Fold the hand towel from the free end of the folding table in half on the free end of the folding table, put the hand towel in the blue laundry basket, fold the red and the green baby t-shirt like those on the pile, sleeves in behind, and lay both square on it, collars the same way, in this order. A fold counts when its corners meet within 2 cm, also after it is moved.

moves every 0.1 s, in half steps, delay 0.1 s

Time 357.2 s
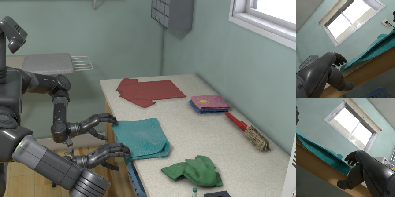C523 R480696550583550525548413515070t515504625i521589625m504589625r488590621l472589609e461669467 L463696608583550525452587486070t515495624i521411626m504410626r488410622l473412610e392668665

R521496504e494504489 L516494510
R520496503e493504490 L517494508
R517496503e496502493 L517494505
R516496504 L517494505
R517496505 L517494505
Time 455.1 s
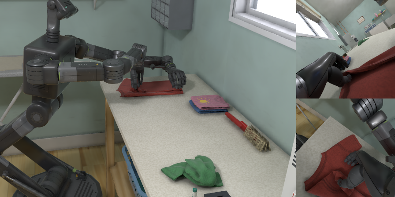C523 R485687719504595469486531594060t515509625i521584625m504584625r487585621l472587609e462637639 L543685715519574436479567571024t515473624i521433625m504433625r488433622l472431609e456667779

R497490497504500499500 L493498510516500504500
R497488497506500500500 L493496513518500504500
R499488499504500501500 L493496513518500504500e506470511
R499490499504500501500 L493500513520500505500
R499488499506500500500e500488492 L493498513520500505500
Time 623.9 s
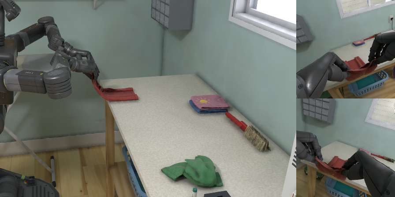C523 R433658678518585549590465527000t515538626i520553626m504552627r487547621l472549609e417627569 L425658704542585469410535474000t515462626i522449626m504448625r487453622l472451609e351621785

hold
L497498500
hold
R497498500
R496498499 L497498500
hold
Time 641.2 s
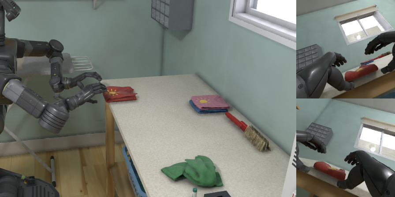C523 R442684675567537564540409512070t515504624i521589626m504589625r487589622l472591608e411665567 L434684703591537483460591488070t515496624i521411625m504411625r487410622l473411609e360658778

R520520505504500482500 L520520505505500483500
R527506507503500491500 L526506508503500491500e511500491
R530498510501500496500 L530498510e511492494
R530496510 L530496510500500497500e511492494
R530496510500500497500 L530498510500500497500
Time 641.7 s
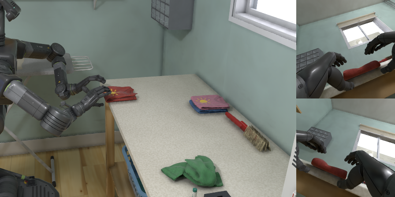C523 R449687678570529565531405510070t515504624i521589626m504589625r487589622l472591608e412667571 L441687705594529484469595491070t515496624i521411625m504411625r487410622l473411609e362660776

R528496508501500496500e510494513 L528498508501500496500
R518496504e507494510 L517498505
R506498500
L499496499
hold
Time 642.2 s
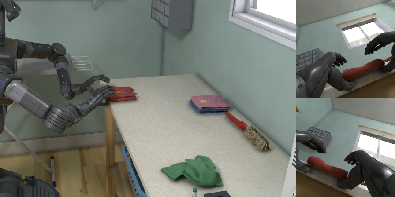C523 R453686679571528565529405509070t515504624i521589626m504589625r487589622l472591608e413667573 L445687707595528484471595491070t515496624i521411625m504411625r487410622l473411609e364659775

hold
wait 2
R500500500 L499500501
hold
hold
R499498501 L500498500
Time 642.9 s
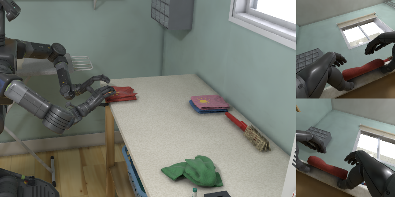C523 R453687679571528565529405509070t515504624i521589626m504589625r487589622l472591608e413667573 L445687707595528484470595491070t515496624i521411625m504411625r487410622l473411609e364659775

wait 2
R497494500t500506500i500496500m500494500r500494500l500492501 L497494500t500494500i500506500m500506500r500505500l500504500
R497492500501500499500t500511500i500490500m500489500r500489500l500486501 L496492499500500497500t500488500i500511500m500511500r500511500l500510500
R496490499501500496500t500512500i500489500m500488500r500488500l500487500 L497490500t500488500i500512500m500512500r500511500
R496492499t500511500i500489500m500489500r500489500l500496500 L497492500501500496500t500489500i500511500m500511500r500512500l499506498
R499490499501500496500t499509500i500495500m500495500r500495500l500497500 L497492500t500498500i500501500m501500500r500506500l499503499
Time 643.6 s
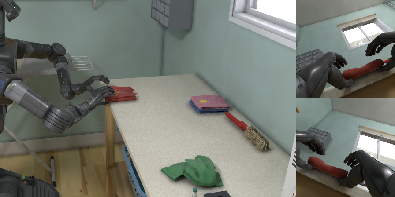C523 R453686679571527565528404509047t516515625i521577626m504576625r487576622l472577609e413667573 L445686706595526484472596492046t515485625i521424625m504424625r487423622l473422609e363659775

R500490500t499503500i500495500m500496500r500497500 L497492500t500491499i500503500m500501500r500505500l500504500
R503492500t499504500 L501492501500500497500t500484497i500507499m500503499r500504500l500505500
R506494500t499506499m500499500 L504494501t501482497i500509499m500506499
R507494501t499505499i500497499r500496500l500496500 L504498501t501486497i500509498m500506499r500504500l500505500
R509494503t499511499i500495499m500498500r500493500l500494500 L503498500t499508502i500496501m500500501r500498500l500498500
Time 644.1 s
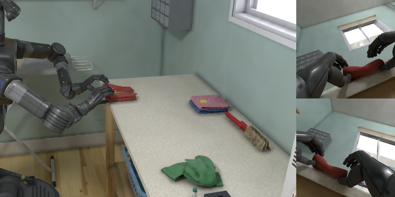C523 R453685679571526566527404508042t516514625i521571625m504572625r487572622l472574609e413667572 L445684707596525484474596492020t516467622i521434624m504429624r487430622l472428609e363659775

Rt500518497i500492498m500496499
Rt500522496i500492498m500496499l500497500 L500498500
Rm500496499r500498500l500498500
Rt499494502i500508502m500504501r500506500l500506500
Rt499488503i500510502r500507500
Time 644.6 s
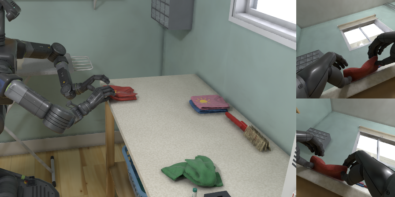C523 R454684679571525565527404508020t516532622i521564624m504568624r487567622l472570609e413666573 L446685707596525484474596492036t515478624i521428626m504428625r487427622l472425609e364659775

Rm500504501
hold
R496498499 L497496500
hold
hold
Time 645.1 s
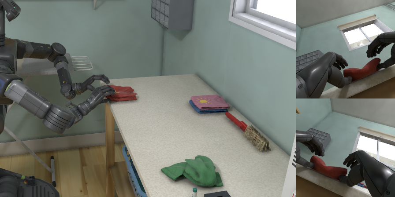C523 R454684679571525565527404508036t515521625i521572625m504572625r487573622l472575609e413666573 L446684707596525484474596492036t515478624i521428626m504428625r487427622l472425609e364659775

hold
R500498500499500504500t500506500i500496500m500495500r500495500l500495500 L500500500500500506500t500494500i500506500m500505500r500506500l500506500
R503500500497500511500 L501500501497500511500
R503500500496500513500t500506500i500496500m500495500r500495500l500495500 L503500503496500513500t500495500i500506500m500505500r500506500l500505500
R503500500496500513500t500505500i500496500m500495500r500495500l500495500 L503500500496500513500t500496500i500506500m500505500r500506500l500505500
R504498501496500513500t500504500i500496500m500495500r500495500l500495500 L503500500497500514500t500496500i500506500m500505500r500506500l500505500e503484503
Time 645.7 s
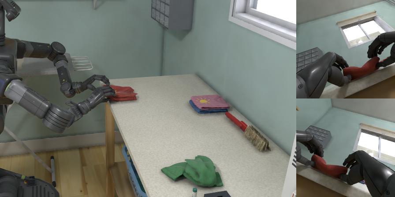C523 R454685679569533565534407510023t515528625i521567625m504566625r487567622l472568609e413665572 L446685707593533483466593490023t515472624i521435626m504434625r487435622l472432609e363658776

R503498503496500516500t500504500i500496500m500495500r500495500l501494500 L503500500496500516500t500496500i500506500m500505500r500506499l500505500
R501500501496500516500t499505500i500495500m500495500r500495500l501494500e506484500 L503500500496500516500t500496500i500507500m500505500r500506499l501505500
R501502501496500513500t499505500i500495500m500494500r500495500l500494500 L501500501496500513500t500495500i500507500m500505500r500506500l501505500
R500500500497500509500t500505500i500495500m500494500r500495500l500494500 L500500500497500509500t500495500i500507500m500505500l500505500
R499502499497500509500t500505500i500495500m500494500r500495500l500494500 L499502501499500507500t500495500i500508499m500506500r500505500l500505500
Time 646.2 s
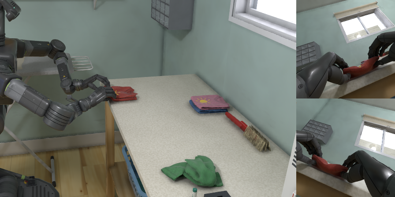C523 R455686679564543563545412514009t515535625i521560625m504557626r487558622l472559610e414662571 L447686707589543482455588487009t515466625i521444627m504442626r487444622l473441609e363655777

R499502499499500507500t500506500i500495500m500494500r500495500l500494500 L497502500499500507500t500494500i500508498m500506500r500506500l500505500
R499502499499500507500t500507499i500494499m500494499r500494500l500494500 L497502500499500507500t500493500i500508498m500506500r500506500l500505500
R497502500497500506500t500509499i500493499m500493499r500494500l500494500 L497502500497500506500t500496499i500504499m500506500r500506500l500505500
R497502500499500504500t500505499m500492499r500494500 L497502500497500506500m500507499l500505500
Rt500507498i499496499m501497498 Lt501488497i499506498m500503498l500504500
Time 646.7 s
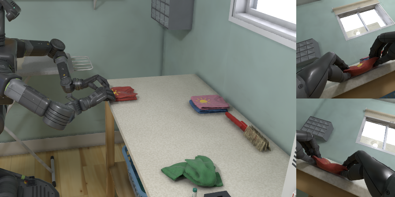C523 R455687679562547563550415515004t515535626i522557626m503553627r487550622l472550610e414661571 L447687707586547481450585485004t515467626i522448626m504449627r487452622l472448609e362654777

Rt501513496i499494498m501495497 Lt501482495i499508497m500502497
Rt501518495i499492497m501494497 Lt501480495i499510497m501502498
Rt501518495i499491497 Lm501504498
Li498511496
hold
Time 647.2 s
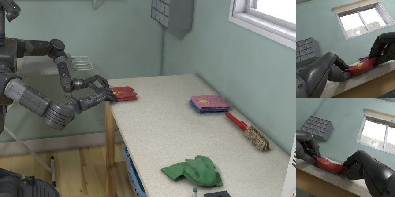C523 R455688679562548563550415515004t515536626i521557627m504553628r487547622l472549610e414662571 L447688707586548481449585485003t515465626i522448626m504448626r487453622l472451609e362654778

hold
hold
L500498500
R500498500 L501500501
R501498501
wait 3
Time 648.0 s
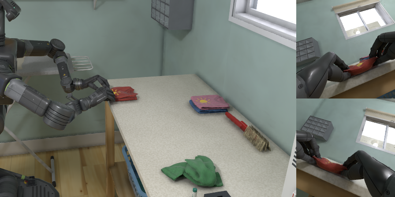C523 R455688679562548563550415515004t515536626i521557627m504553628r487547622l472549610e414662571 L447688707586548481449585485003t515465626i522448626m504448626r487453622l472451609e362654777

hold
R499498499
hold
hold
hold
hold
Rt502522492i500488496m501492496 Lt502477492i498513495m500506497
Rt502524491i500487495m501491495 Lt502475491i498514495m500507497
Lt502474491
Rt502524491
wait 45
R500488500499500504500 L500488500500500503500
R503476500 L503476500500500506500
R504470501499500504500 L504470501499500504500e501474504
R503474500497500506500 L503472500499500504500
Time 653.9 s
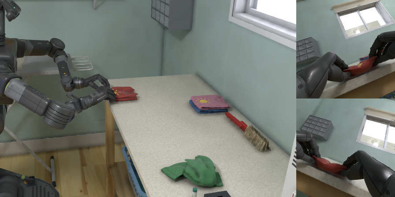C523 R456685679561549562552416516003t515537626i522557626m504553627r487547622l472549610e414659570 L448685707584550481447583485002t515465626i522447626m503448626r487453622l472451609e362651778

R504472501497500506500 L504472501499500504500
R503472503499500507500 L504472501499500507500
R503472503e507476501 L503472503
R503472500499500504500 L501472501499500504500
R503472500497500506500 L504472501497500506500
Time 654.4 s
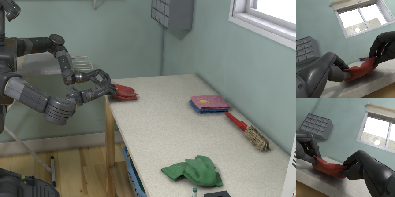C523 R457679680558553562556419517003t515537626i522557626m504553627r487547622l472549610e416653569 L449679708582553480443581484002t515465626i522447626m503448626r487453622l472451609e362646779

R504470501499500507500 L504470501499500507500
R507468501500500506500 L506468503500500506500e501472501
R509466503499500504500 L509468503499500504500e503470500
R511466503497500506500 L511466503499500504500
R513464504497502506500 L511466503497500506500
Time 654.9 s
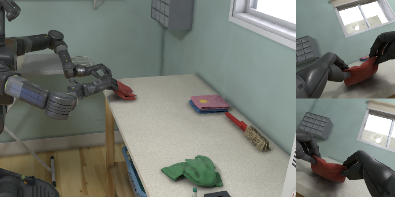C523 R459672680555557561560422518003t515537626i522557626m504553627r487547622l472549610e416649569 L451672708580557479440578482002t515465626i522447626m503448626r487453622l472451609e362640780

R511466503499502504500 L511466503497500506500
R510466504500500506500 L513464504499500504500
R511466503499500507500 L511464503500500506500
R511466503497500506500e504466504 L510466504500500506500
R511466503499500504500e504466504 L511466503499500504500
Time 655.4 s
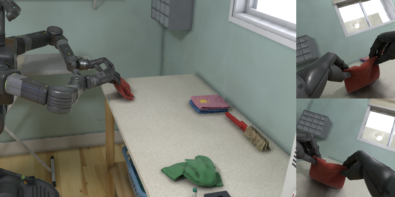C523 R463663681552561559565426519003t515537626i522557626m504553627r487547622l472549610e418641570 L454663709576561478435574481002t515465626i522447626m503448626r487453622l472451609e361633780

R511466503499500504500 L511466506497500506500
R513468504499500504500 L511466503e500470497
R513466504499500504500 L513466504500498503500
R513468504 L514470503500500503500
R513468504500500503500 L514470503499500504500
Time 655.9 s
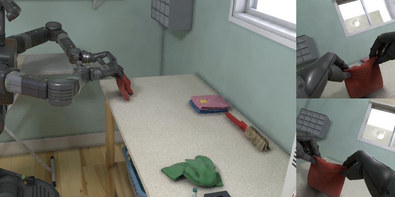C523 R466655682550564559568429520003t515537626i522557626m504553627r487547622l472549610e418634571 L458656711574564478433571480002t515465626i522447626m503448626r487453622l472451609e361626780

R514468506 L514470506
R514468506500500503500 L513468504500500503500
R513470504499500504500 L513468504500500503500
R514470503e500472506 L513468504500500503500e501472493
R514470503499500501500 L513470504500500503500e500474494
